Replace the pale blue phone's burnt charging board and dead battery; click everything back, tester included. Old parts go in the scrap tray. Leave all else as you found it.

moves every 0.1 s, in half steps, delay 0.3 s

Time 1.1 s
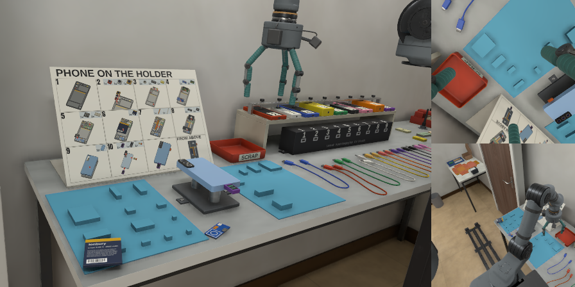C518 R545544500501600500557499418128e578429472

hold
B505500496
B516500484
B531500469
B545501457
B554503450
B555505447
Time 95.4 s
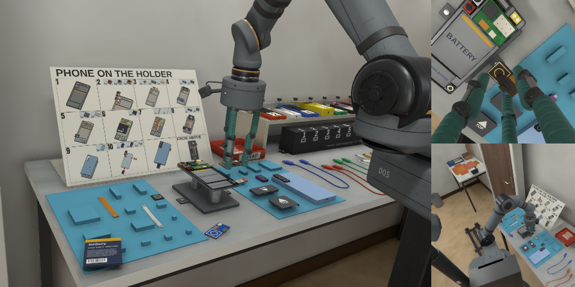C518 R523577470499600503443497582041e546465431

R528508605506500502500
R528508605505500504500
R528508605506500505500
R525508605
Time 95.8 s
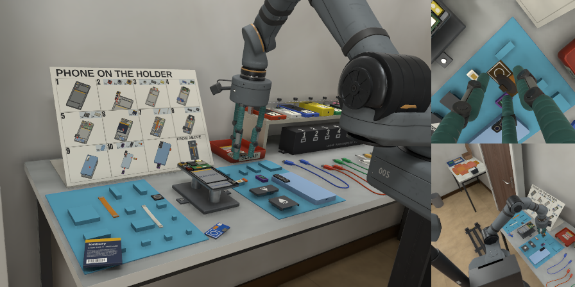C518 R529579496497600506443493582041e548471447

R522508603506500502500
R519508600506500502500
R515506592508500503500
R512504570
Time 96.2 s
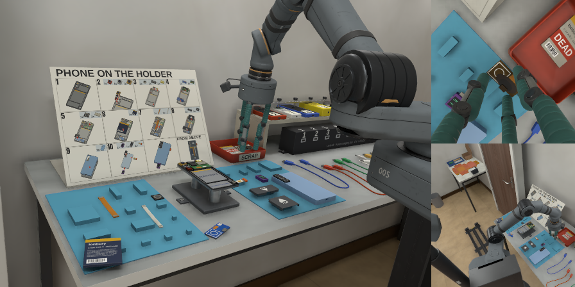C518 R534581519495599509443490582041e551478463

R505502542
R501500518
hold
R500500500502500501500
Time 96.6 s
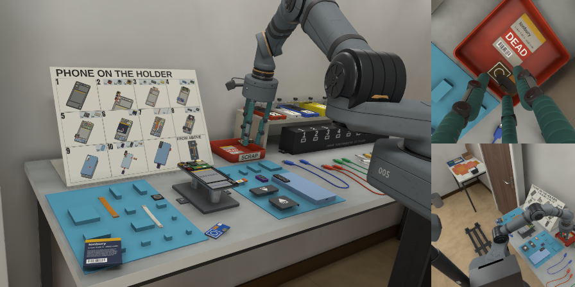C518 R537582534494599512444487582041e554484474

hold
hold
R496512499
R491528498
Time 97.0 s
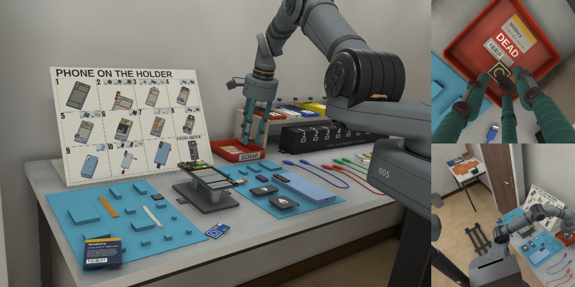C518 R537582535493599513444486581041e554484474

R493542500
R497544500500500500500
R500536500
R500524500
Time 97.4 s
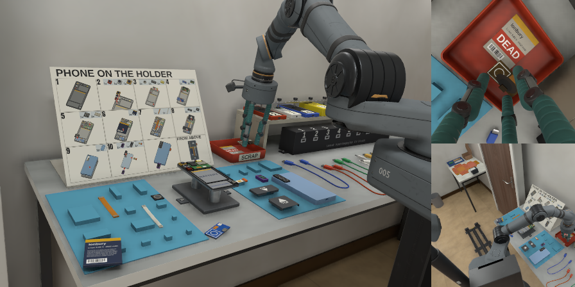C518 R536587535493599512444486581041e553487475

hold
R501504498500500500510
R501504498498500499506
hold
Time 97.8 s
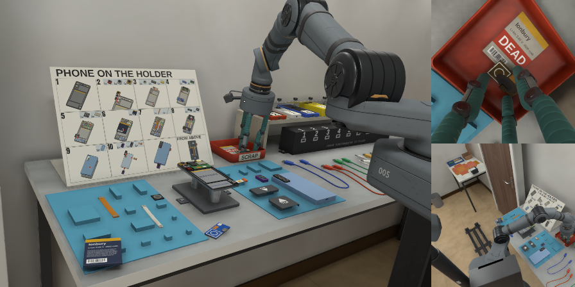C518 R536593535493599512444486581041e553490476

hold
hold
hold
R499488502
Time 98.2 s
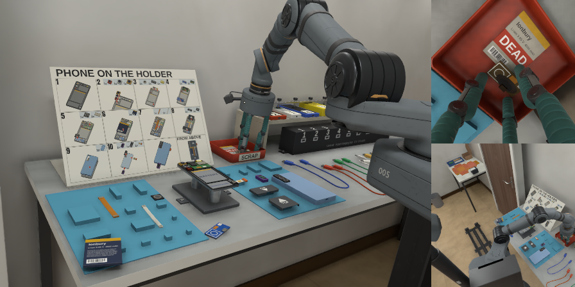C518 R536593535493599512444486582047e553491477

R498474499
R499464492500502500500
R497464480500506500495
R496468456499514502500
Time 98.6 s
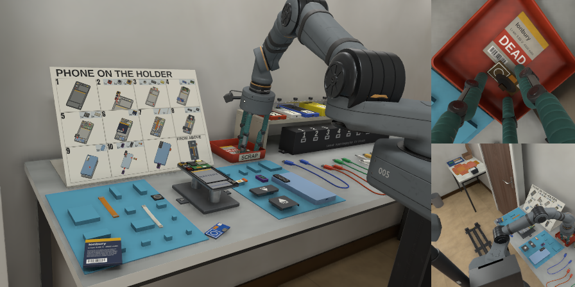C518 R536591535493599512444486582047e553489476

R492474428496520502500
R489480406494526501500
R485486395494530501500
R482490393493530500500
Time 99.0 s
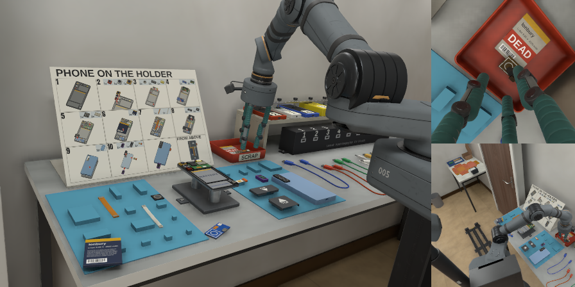C518 R535584525493599512452487587042e552481467

R482492393493530500500
R481492394493530500500
R479490393493532500500
R479490393493532500500
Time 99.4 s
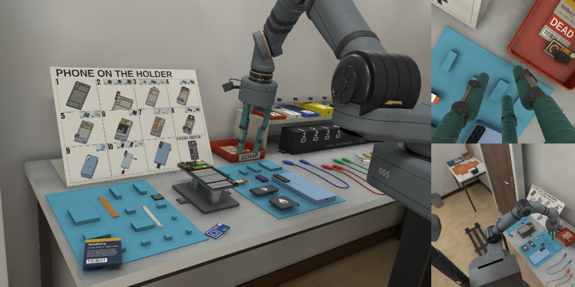C518 R531581499495599509476490597042e550473450

R481492394494530501500
R479492393494530501500
R479492393494530498500
R479492393494530498500
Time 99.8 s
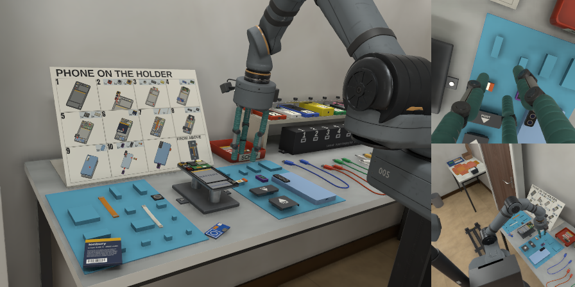C518 R527579476496600507500493600042e549466434

R479494393493532500500
R479496393493532500500
R479498396494530498500
R481498407496526499500e502494441
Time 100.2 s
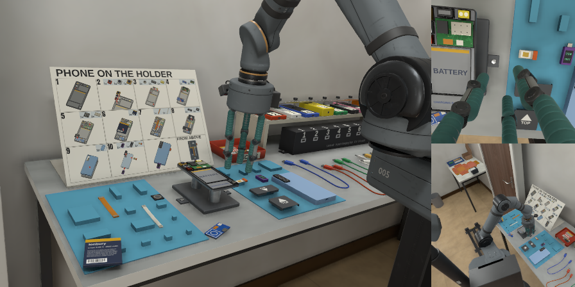C518 R523577452498600504523497597042e548461418

R484502419496524499500
R489510439496518499500
R492524458497512500500
R492544461497512500500
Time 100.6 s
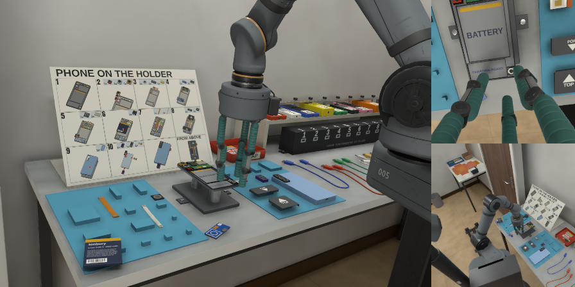C518 R520577432499600502542499591042e548460405

R492558458497512500500
R492552464498510499500
R496534476498506499500
R497516490
